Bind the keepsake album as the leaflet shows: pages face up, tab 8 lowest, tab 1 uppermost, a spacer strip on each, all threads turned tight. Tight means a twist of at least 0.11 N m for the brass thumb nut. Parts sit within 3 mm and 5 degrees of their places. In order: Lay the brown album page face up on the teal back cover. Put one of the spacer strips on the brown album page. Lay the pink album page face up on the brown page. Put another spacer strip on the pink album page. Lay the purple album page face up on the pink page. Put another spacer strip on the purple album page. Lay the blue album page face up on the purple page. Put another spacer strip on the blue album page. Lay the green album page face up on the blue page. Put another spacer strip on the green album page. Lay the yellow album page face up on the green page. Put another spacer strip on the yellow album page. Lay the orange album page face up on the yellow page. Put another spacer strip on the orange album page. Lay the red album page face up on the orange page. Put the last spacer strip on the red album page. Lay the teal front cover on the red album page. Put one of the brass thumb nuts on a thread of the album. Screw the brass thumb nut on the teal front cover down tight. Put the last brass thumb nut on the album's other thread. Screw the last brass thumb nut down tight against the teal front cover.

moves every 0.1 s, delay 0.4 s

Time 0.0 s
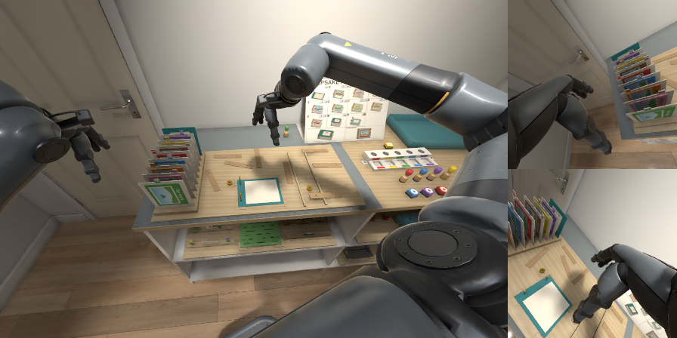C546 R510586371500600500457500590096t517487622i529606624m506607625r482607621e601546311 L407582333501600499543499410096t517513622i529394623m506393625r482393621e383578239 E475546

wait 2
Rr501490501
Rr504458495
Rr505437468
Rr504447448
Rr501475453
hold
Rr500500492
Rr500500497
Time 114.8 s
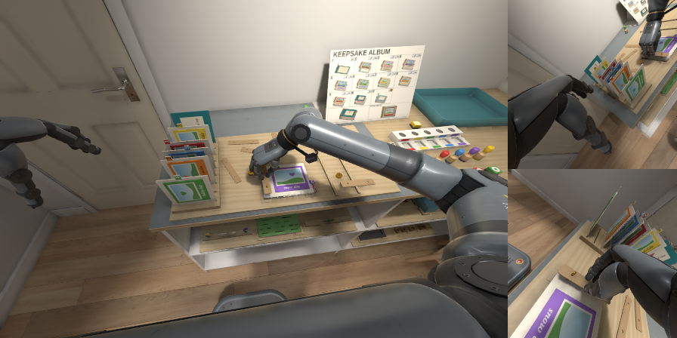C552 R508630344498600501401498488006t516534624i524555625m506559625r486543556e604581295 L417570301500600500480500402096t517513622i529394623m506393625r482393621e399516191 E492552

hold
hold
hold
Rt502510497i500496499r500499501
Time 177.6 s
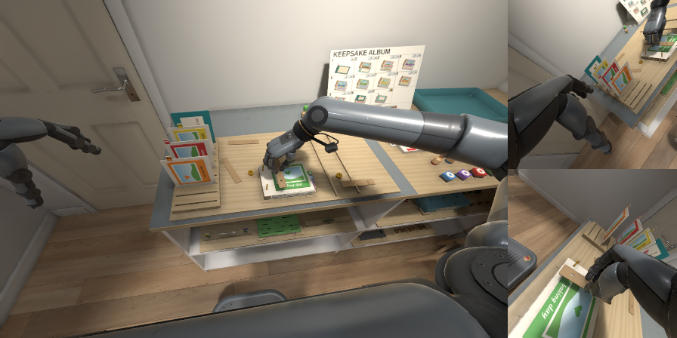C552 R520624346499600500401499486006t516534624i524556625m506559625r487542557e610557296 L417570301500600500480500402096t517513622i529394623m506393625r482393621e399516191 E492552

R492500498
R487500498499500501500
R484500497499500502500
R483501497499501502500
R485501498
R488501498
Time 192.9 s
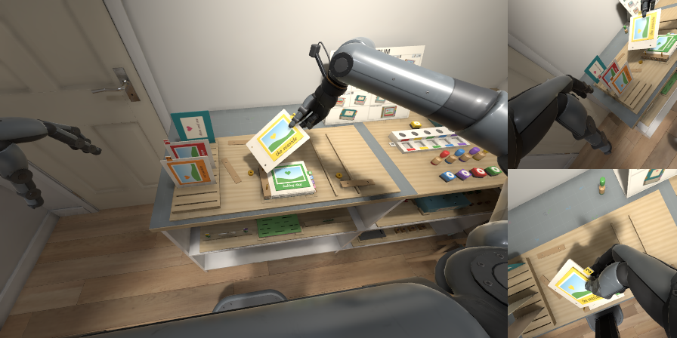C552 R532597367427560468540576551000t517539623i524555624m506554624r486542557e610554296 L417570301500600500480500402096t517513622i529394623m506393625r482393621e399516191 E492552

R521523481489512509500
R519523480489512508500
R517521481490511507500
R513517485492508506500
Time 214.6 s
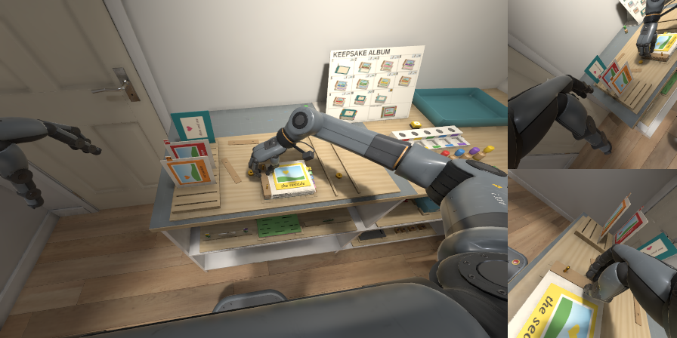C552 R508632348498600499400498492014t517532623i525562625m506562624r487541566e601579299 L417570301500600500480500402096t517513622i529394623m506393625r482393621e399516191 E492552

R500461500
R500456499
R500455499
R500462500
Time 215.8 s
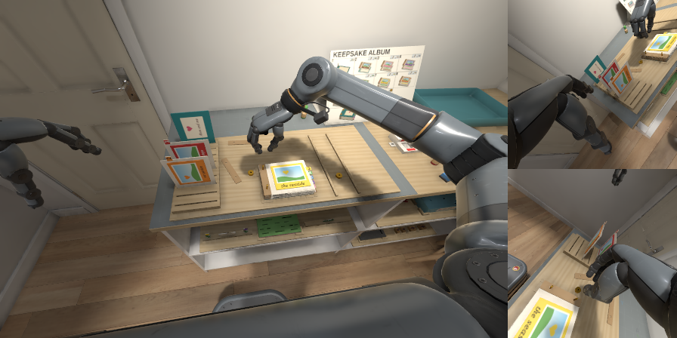C552 R508602347498600499400498492014t517531623i525563625m506562625r487540566e602567302 L417570301500600500480500402096t517513622i529394623m506393625r482393621e399516191 E492552

R498494498500501504500
R496490497499500507500e505498496
R495486496499500510500e507498494
R494482496498502513500e509500491
R493477495498503516500e511499489
R494472497498504518500e512500487
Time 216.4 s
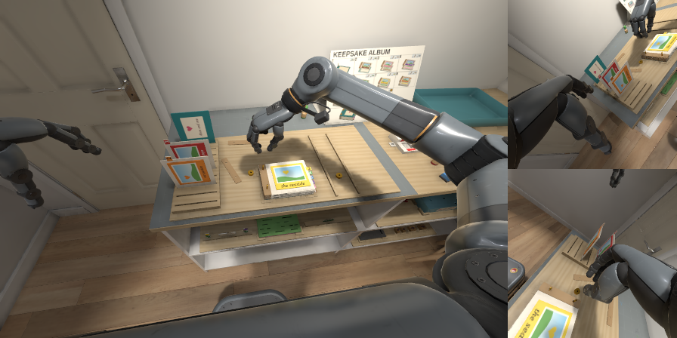C552 R508600347494600499400494493014t517531623i525563625m506562625r487540566e604567301 L417570301500600500480500402096t517513622i529394623m506393625r482393621e399516191 E492552

R496468498497505520500e513498486
R498464501497507521500e514497484
R500462504496510522500e514497483
R503460507495512523500e515495481
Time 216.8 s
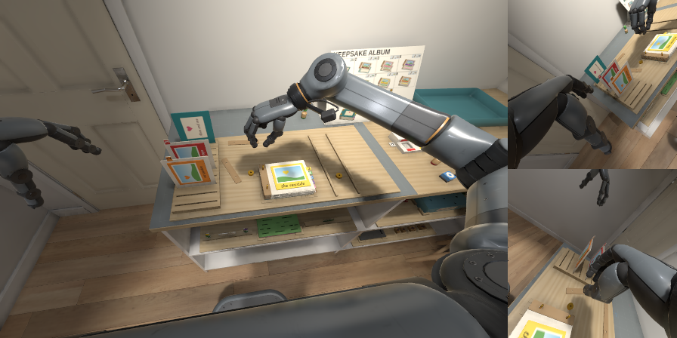C552 R505593345477597497403477495014t517531623i525562625m506562625r487540566e607566298 L417570301500600500480500402096t517513622i529394623m506393625r482393621e399516191 E492552

R508460511495514522500e514494481
R513462516494517520500e515492478
R517467520491519519500e514489478
R521474524489521516500e512488480
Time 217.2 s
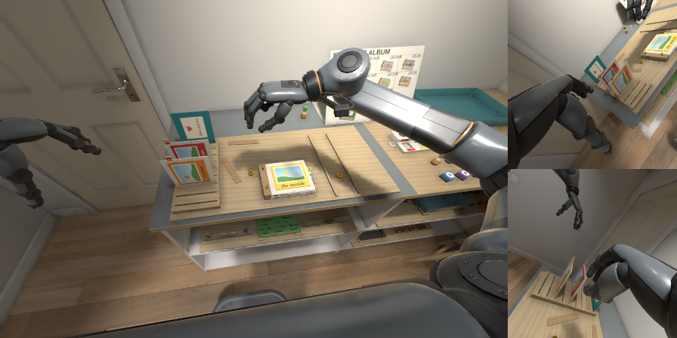C552 R502575346444583496417445509015t517531623i525562625m506562625r487540566e614564290 L417570301500600500480500402096t517513622i529394623m506393625r482393621e399517191 E492552

R524483526488523513500e511488480
R526494526486523510500e510487479
R528506524483523506500e509484480
R528518520480523502500e508483481
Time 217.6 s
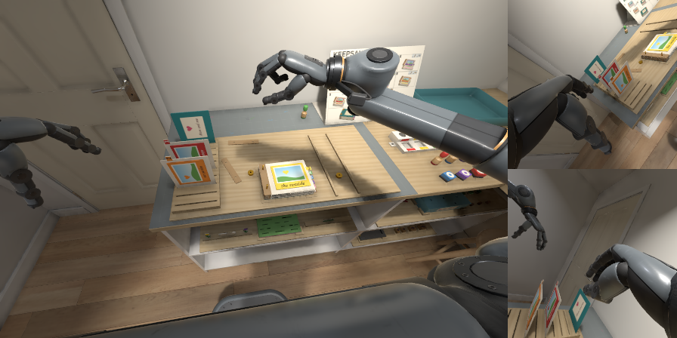C552 R507560352425566504438428531015t517531623i525562625m506562625r487540566e619560283 L417570301500600500480500402096t517513622i529394623m506393625r482393621e399516191 E492552

R527528515479522499500e505482482
R522533510481520494500e503486488
R511531505487515487500e500494498
R500523500493509481500e499501506
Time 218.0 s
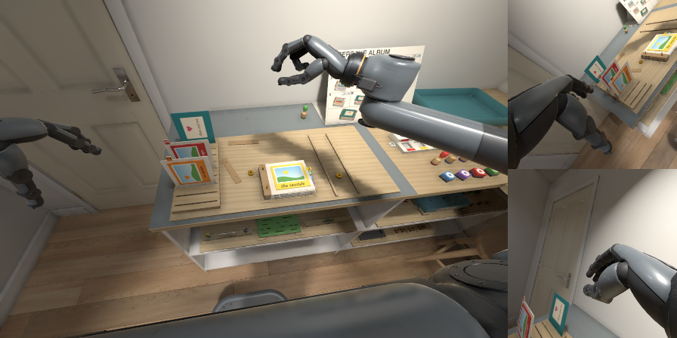C552 R518556364419557517465431563015t517531623i525562625m506562625r487540566e623554274 L417570301500600500480500402096t517513622i529394623m506393625r482393621e399516191 E492552

R493519494495503478500e495505513
R492518488495499477500e496506513
R492518482495496477500e495504513
R494516478495494478500e495502512
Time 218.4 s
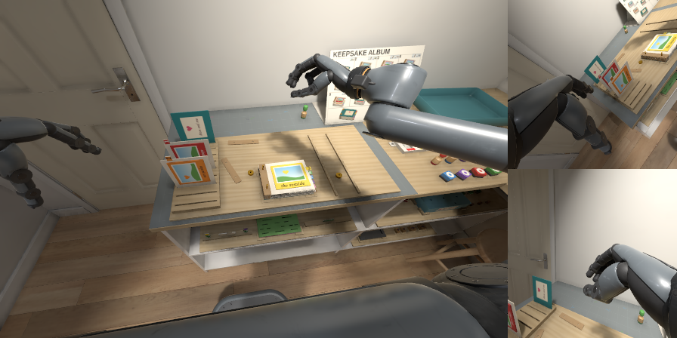C552 R527569369430568523482453586015t517531623i525562625m506562625r487540566e624549270 L417570301500600500480500402096t517513622i529394623m506393625r482393621e399516191 E492552

R495515475494492479500e495503512
R496513475494490480500e495501512
R498512476494490482500e495502511
R499509478495490485500e495501509
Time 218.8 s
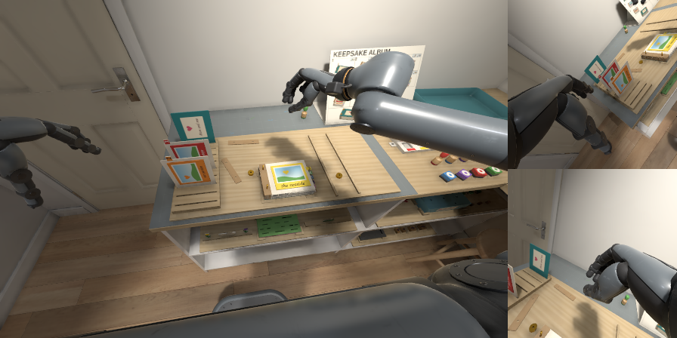C552 R525577364457588518469467589015t517531623i525562625m506562625r487540566e623550275 L417570301500600500480500402096t517513622i529394623m506393625r482393621e399516191 E492552

R500506481496491487500e498501507
R501505484497493490500e496501506
R501504489497494493500
R501502493498496495500
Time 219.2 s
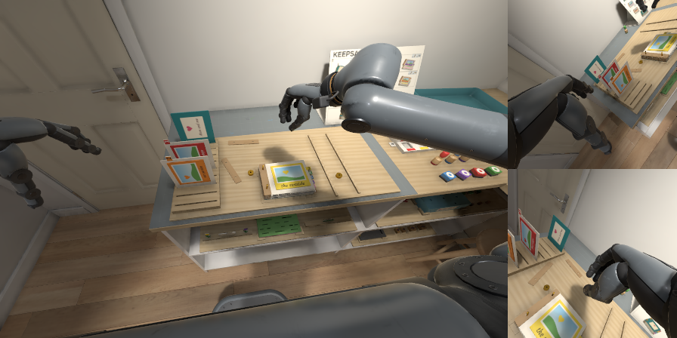C552 R524584353483598506450486585015t517531623i525562625m506562625r487540566e621552280 L417570301500600500480500402096t517513622i529394623m506393625r482393621e399516191 E492552

hold
hold
R493500499500502500500t500501500i500499500
R484501498500504500500
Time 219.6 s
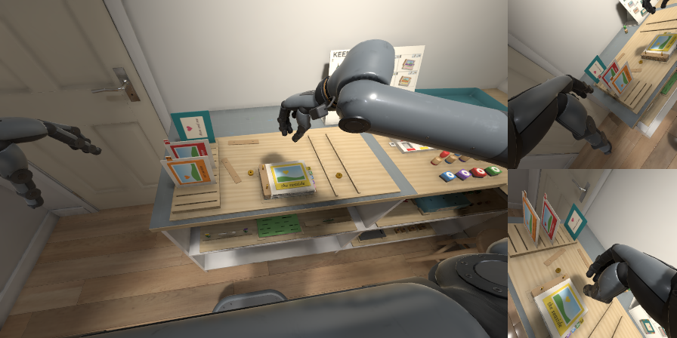C552 R525587346498600501439498579015t517531623i525562625m506562625r487540566e619552282 L417570301500600500480500402096t517513622i529394623m506393625r482393621e399516191 E492552

R473501497501506501500
R463501497501508501500
R455502495501510500500
R451502495502510500500
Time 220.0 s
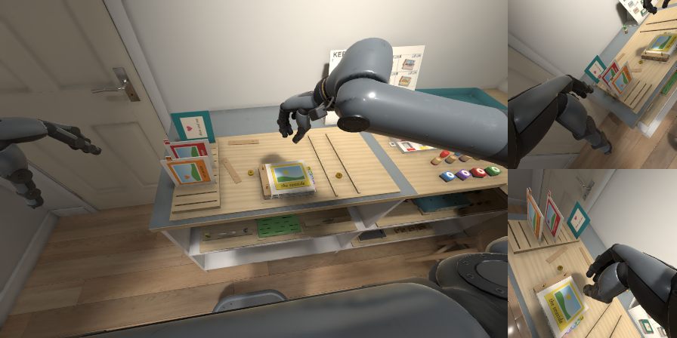C552 R524587345500600500439500579014t517531623i525562625m506562625r487540566e619553284 L417570301500600500480500402096t517513622i529394623m506393625r482393621e399516191 E492552

R450502494502510500500
R450502494502511500500
R450502494502511501500
R450502494502511501500e446501526
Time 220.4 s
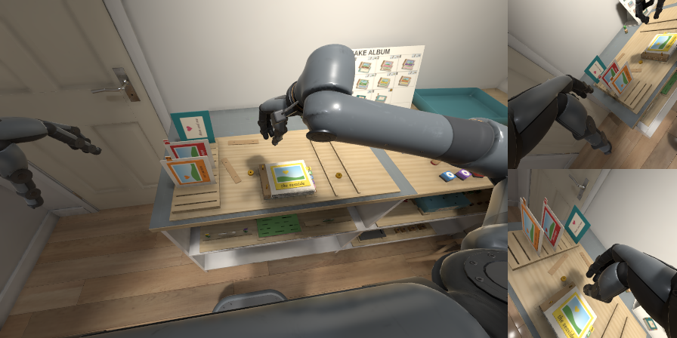C552 R509588343499600501449499586013t517532623i525562625m506562625r487540566e608561298 L417570301500600500480500402096t517513622i529394623m506393625r482393621e399516191 E492552

R451501494502511501500e443498521
R451501494502511500500e443498516
R454502495502510500500e446497511
R459501495502509501500e453495506
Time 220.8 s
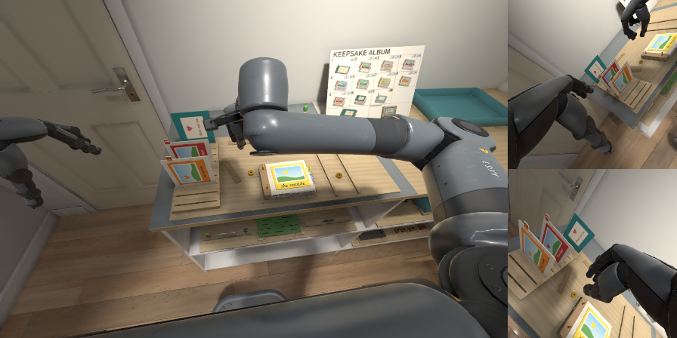C552 R487588341499600503463497593013t517532623i525562625m506562625r487540566e586566313 L417570301500600500480500402096t517513622i529394623m506393625r482393621e399516191 E492552

R470500496501506501500
R481500498501504501500
R491501499
hold
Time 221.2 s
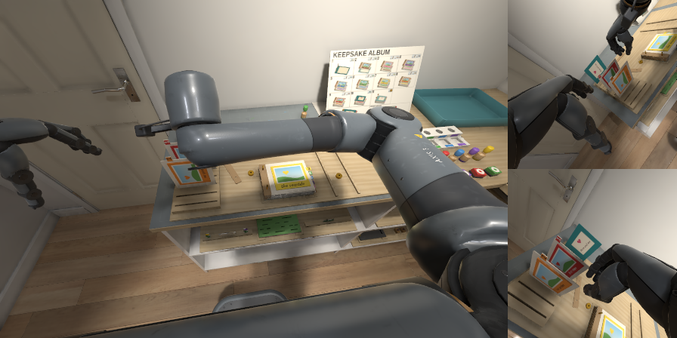C552 R466589338500600505479495598013t517532623i525562625m506562625r487540566e561565321 L417570301500600500480500402096t517513622i529394623m506393625r482393621e399516191 E492552

hold
hold
hold
R497501499
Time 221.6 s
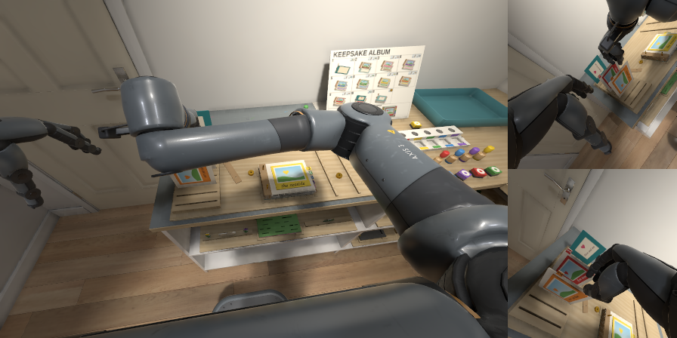C552 R457590337499600506486494599013t517532623i525562625m506562625r487540566e550564321 L417570301500600500480500402096t517513622i529394623m506393625r482393621e399516191 E492552

R495503498
R492506497
R490508497500500501500
R492511498
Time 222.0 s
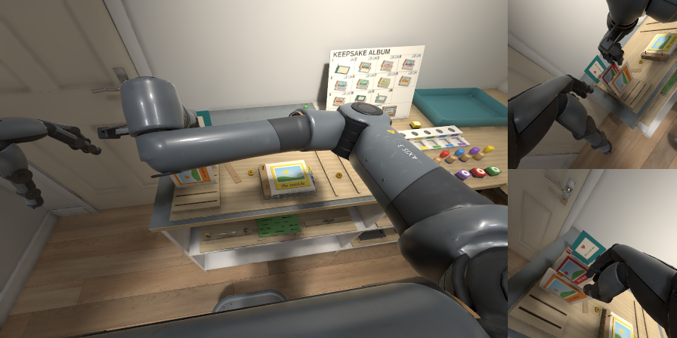C552 R456590337499600506486493599013t517532623i525562625m506562625r487540566e550564321 L417570301500600500480500402096t517513622i529394623m506393625r482393621e399516191 E492552

R495513498
R498514499
R500513500
R501512500
